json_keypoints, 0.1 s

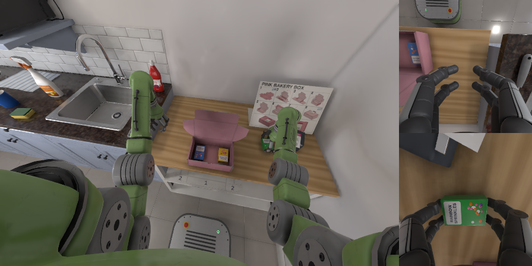R 617 -328 830, 0 1 -100, -99 -11 0, 75, tips 18 -47 147, 18 44 147, -18 44 147, -18 -47 147. L 505 295 1006, 0 0 -100, 0 100 0, 26, tips 18 21 147, 18 -21 147, -18 -21 147, -18 21 147. Base. Camera 108 12 1535, 59 10 -80, 17 -99 0
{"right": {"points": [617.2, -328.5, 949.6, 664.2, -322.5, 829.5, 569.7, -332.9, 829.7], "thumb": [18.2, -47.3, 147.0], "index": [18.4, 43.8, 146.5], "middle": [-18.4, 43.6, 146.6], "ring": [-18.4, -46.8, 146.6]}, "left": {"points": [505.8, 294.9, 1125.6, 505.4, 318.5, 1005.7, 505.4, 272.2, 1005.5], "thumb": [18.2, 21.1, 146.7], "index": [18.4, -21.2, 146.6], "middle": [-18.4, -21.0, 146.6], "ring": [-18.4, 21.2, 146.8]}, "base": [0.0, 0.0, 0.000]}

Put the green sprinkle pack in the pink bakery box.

{"right": {"points": [614.1, -325.7, 1005.6, 653.7, -321.2, 885.5, 573.9, -330.6, 885.7], "thumb": [18.2, -42.3, 147.0], "index": [18.4, 30.6, 145.7], "middle": [-18.4, 31.2, 145.6], "ring": [-18.4, -31.1, 145.7]}, "left": {"points": [505.6, 295.1, 1125.7, 505.2, 318.7, 1005.8, 505.1, 272.4, 1005.7], "thumb": [18.2, 21.5, 146.8], "index": [18.4, -21.8, 146.7], "middle": [-18.4, -21.3, 146.6], "ring": [-18.4, 21.1, 146.9]}}
